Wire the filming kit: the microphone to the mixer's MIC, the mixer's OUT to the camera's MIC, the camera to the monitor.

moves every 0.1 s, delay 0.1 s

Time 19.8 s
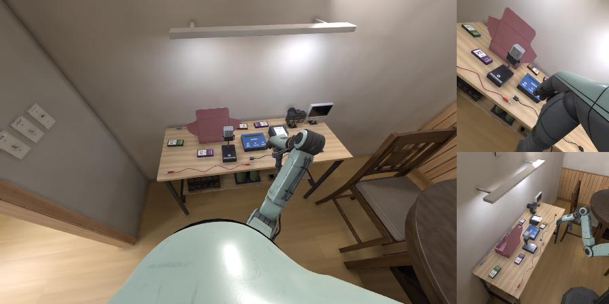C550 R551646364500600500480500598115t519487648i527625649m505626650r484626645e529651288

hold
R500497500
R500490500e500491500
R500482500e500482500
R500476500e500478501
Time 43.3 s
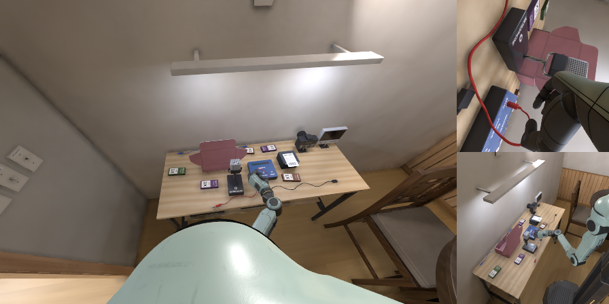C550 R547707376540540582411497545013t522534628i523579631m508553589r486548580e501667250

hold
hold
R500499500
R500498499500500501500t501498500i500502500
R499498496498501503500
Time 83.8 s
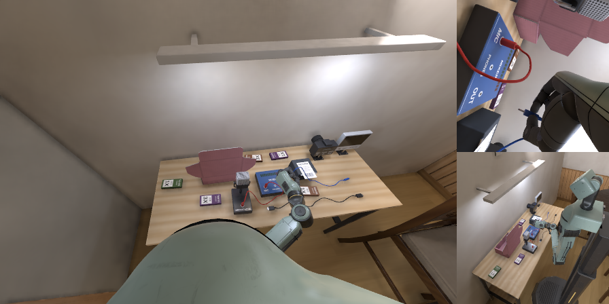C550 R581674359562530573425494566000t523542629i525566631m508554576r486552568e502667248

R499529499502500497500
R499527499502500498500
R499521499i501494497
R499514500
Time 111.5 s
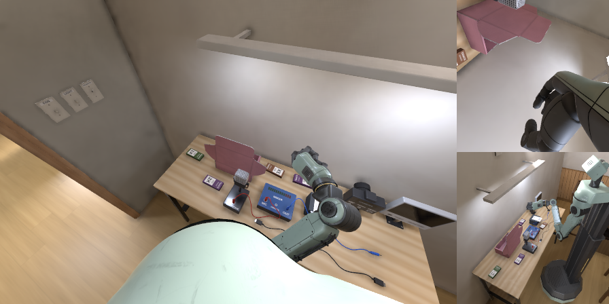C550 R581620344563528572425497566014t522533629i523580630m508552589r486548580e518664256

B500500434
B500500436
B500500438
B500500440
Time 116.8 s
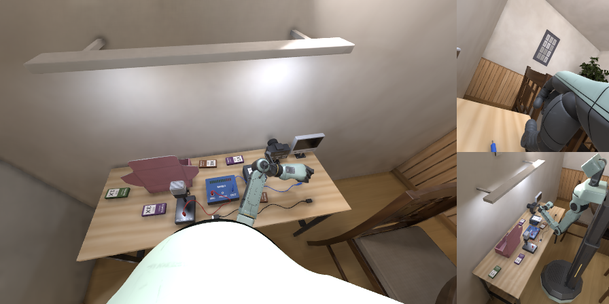C550 R595678356559580509579444474014t522533629i523580630m508552589r486548580e508662275

R505524504515522509500
R505524504515522509500
R505523504515522509500
R505523504515522509500
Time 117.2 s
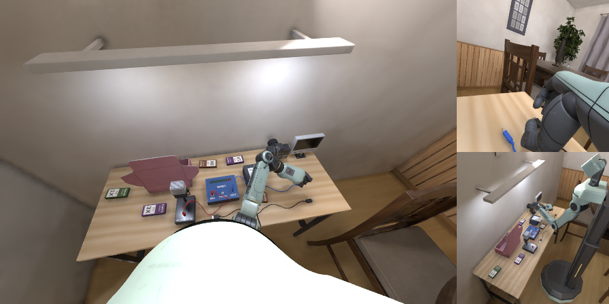C550 R597689358551585510570465437014t522533629i523580630m508552589r486548580e514656288

R504523503515521509500
R504520503513519508500
R503516503511517507500
R502512502508512506500
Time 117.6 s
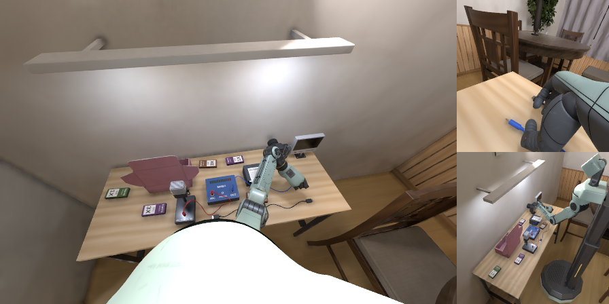C550 R599699360544589514549489413014t522533629i523580630m508552589r486548580e521648298

R501507501505507504500
R500503500503503502500
hold
R500500500500500500500
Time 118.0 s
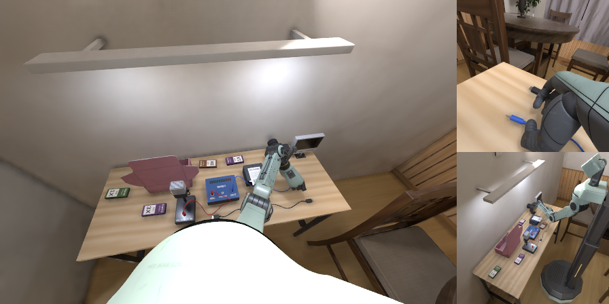C550 R599703360541590516537500407014t522533629i523580630m508552589r486548580e524645301

hold
hold
hold
R504503501
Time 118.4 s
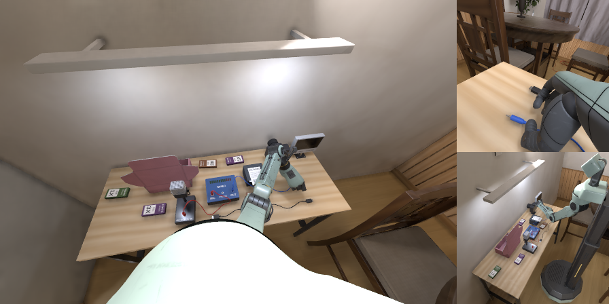C550 R599703360541590516537500407014t522533629i523580630m508552589r486548580e524645301

R508508503
R512513505500501500500
R515516505
R512515504
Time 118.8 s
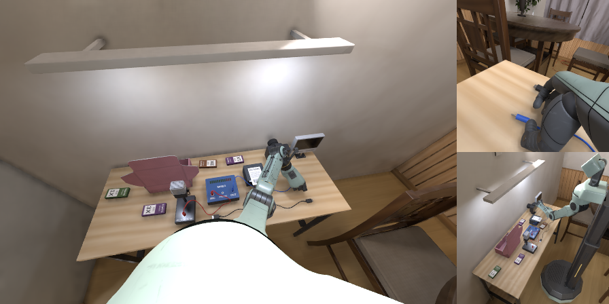C550 R603707362541590516536500407014t522533629i523580630m508552589r486548580e527642304

R507513503
R503510502
R501508500
hold
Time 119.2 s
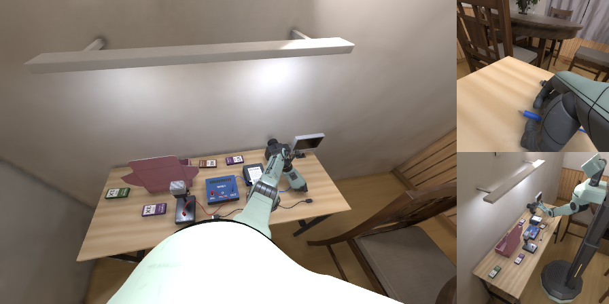C550 R606713363541590516536500407014t522533629i523580630m508552589r486548580e530636309

R500501500
R500500500
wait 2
R500501500500501501500t500503499i500497500
R500502500t500504499i500495500
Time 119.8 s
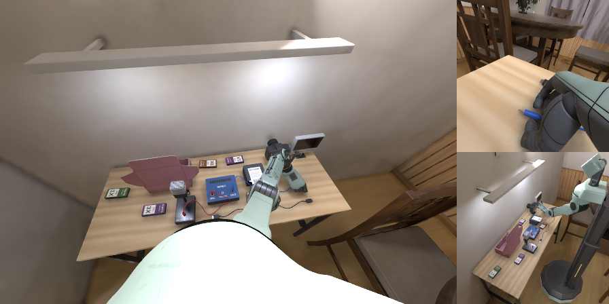C550 R606713363541590516536500407014t522533629i523580630m508552589r486548580e531636309

R500502500t500504500
Ri501495500
Ri501495500
R500502499t500502500i501495500
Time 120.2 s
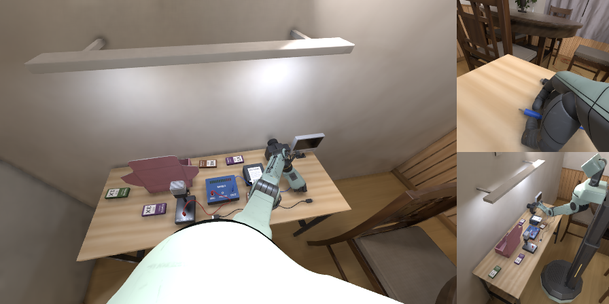C550 R606714364540590516535500406007t522537628i524574630m508552589r486548580e531634311

Rt500503500i501495500
Ri500495500
Rt499503500i500495500
Rt499503500i500495500
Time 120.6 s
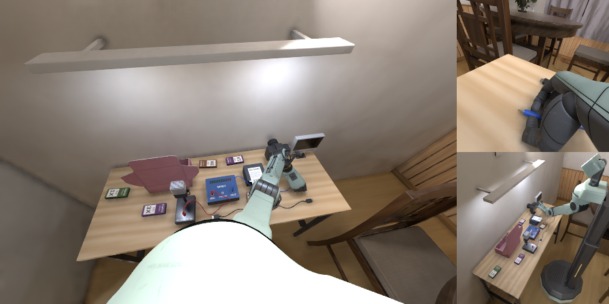C550 R606714364540590516535501406002t523539628i525568631m508552589r486548580e531634311

Rt499501499i500499499
Rt500505498i501496497m500500497r500500497
Rt501508496i502492495m500500496r500500496
Rt501509496i502492495
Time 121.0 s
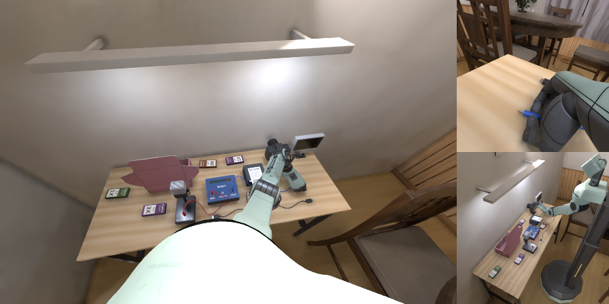C550 R606714363540590516535500406000t523540628i525566630m508553588r486548579e531634311

Rt501510497i502491496m500500496r500500497
Rm500500496r500500497
R500500499m500500496r500500497
R500497500i500491495m500500496r500501497
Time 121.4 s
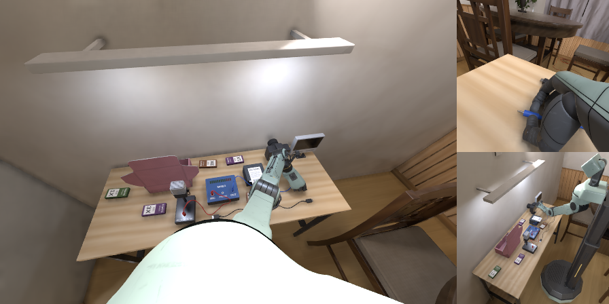C550 R606714363540590516535500406000t523541628i526565630m508553583r486548574e531634311

R501492500m500500496r500501497
R500487500500498500500t501506497i500493496r500501497
R498484500500496500500t501504498i501496498m500501497r500501497
R495485501500491501500
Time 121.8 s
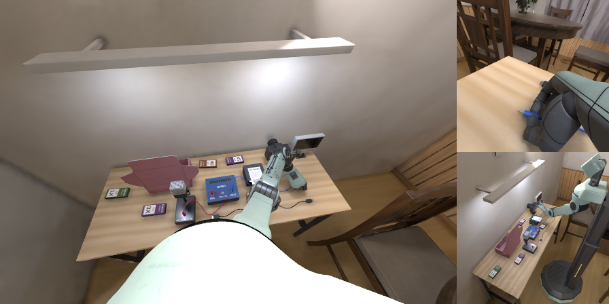C550 R606711363540590516536500407000t522542628i525565631m508553578r486549570e530637308

R493487503500487502500m500501498r500501498
R490489504501483502500t501505498i501495497r500502499
R486490505501480502500t501504498i501496498
R482492505501477502500t501505498i501495497
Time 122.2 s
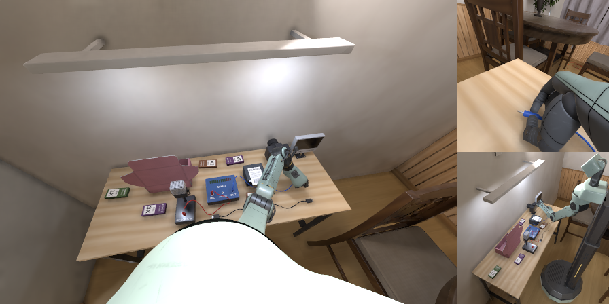C550 R603705365534591523553502415000t523541628i525566631m508554576r486551568e525646299

R480494507502475503500t501506497i501494496
R478495507503474503500t501508497i501493496
R478495507503474503500t501509496i501492496
R478496508502474503500t501510495i501491495
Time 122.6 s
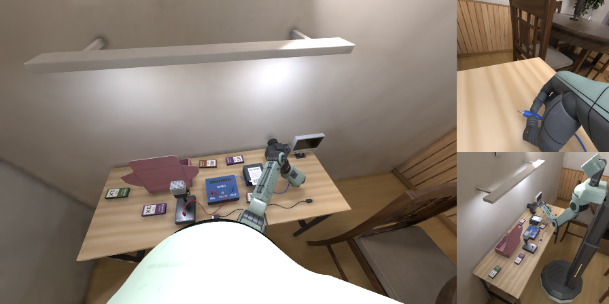C550 R594702368519592535580507440000t523541628i525565630m508554576r486552568e518655286

R477497509502473503500
R477497508503473504500t501511495i502490494
R477497508503474504500i502490495
R478497508503475503500
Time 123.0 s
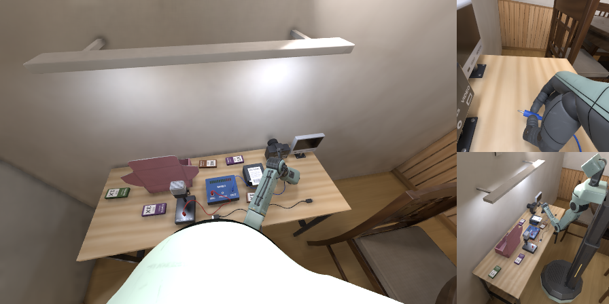C550 R583700372498591541596513477000t523542628i525565631m508554576r486552568e514660276

R479498507502477502500
R482499506502481502500
R488500504502487502500
R493500502501492501500
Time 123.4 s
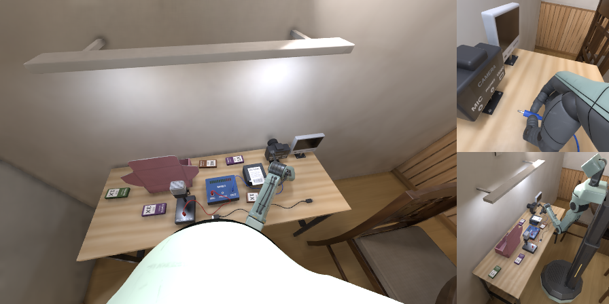C550 R573699375481589540598516511000t522542628i525565631m508554576r486552568e512662271

R497500501t501507497i501493496r500500499
Rt501505498i501495497
hold
hold
